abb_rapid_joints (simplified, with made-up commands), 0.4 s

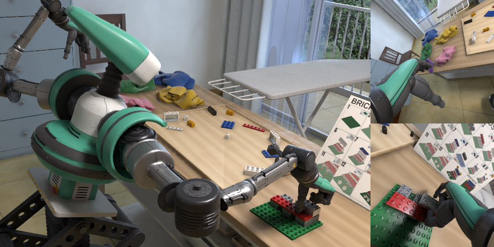R joints 115 99 -93 110 84 -58 10, 510 -463 35, -1 0 -100, 100 4 -1, 23, tips 17 20 106, 17 73 108, 7 43 67, -10 42 59, -22 40 54. L joints 115 132 -32 123 111 -110 21, 196 471 289, -2 0 -100, -90 -43 2, 96, tips 15 12 123, 21 -106 124, 4 -106 125, -13 -107 122, -28 -104 102. Torso joints 113. Base. Camera -385 -1132 719, 52 76 -39, 84 -55 5
T_ROB_R: MoveAbsJ [114.8,99.3,-92.7,110.0,84.4,-57.7,10.0], v10, fine, tool0;
T_ROB_R: g_MoveTo 22.6;
T_ROB_R: Set_thumb [16.6,20.3,106.3];
T_ROB_R: Set_index [16.7,72.7,107.7];
T_ROB_R: Set_middle [6.7,43.1,66.8];
T_ROB_R: Set_ring [-10.4,41.7,58.8];
T_ROB_R: Set_little [-21.7,39.9,53.9];
T_ROB_L: MoveAbsJ [114.6,132.3,-31.9,122.7,111.0,-110.0,21.2], v10, fine, tool0;
T_ROB_L: g_MoveTo 96.0;
T_ROB_L: Set_thumb [15.1,12.0,123.1];
T_ROB_L: Set_index [21.1,-105.7,124.2];
T_ROB_L: Set_middle [4.0,-106.2,125.3];
T_ROB_L: Set_ring [-12.5,-106.9,121.6];
T_ROB_L: Set_little [-28.1,-104.4,102.2];
Set_torso [112.9];
Set_base [0.0,0.0,0.0];

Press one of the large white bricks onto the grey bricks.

T_ROB_R: MoveAbsJ [114.9,99.2,-92.4,109.9,84.6,-58.2,10.0], v10, fine, tool0;
T_ROB_R: g_MoveTo 22.4;
T_ROB_R: Set_thumb [16.3,20.7,106.0];
T_ROB_R: Set_index [16.5,73.0,107.4];
T_ROB_R: Set_middle [6.7,43.1,72.8];
T_ROB_R: Set_ring [-10.3,40.2,64.9];
T_ROB_R: Set_little [-21.3,39.1,58.3];
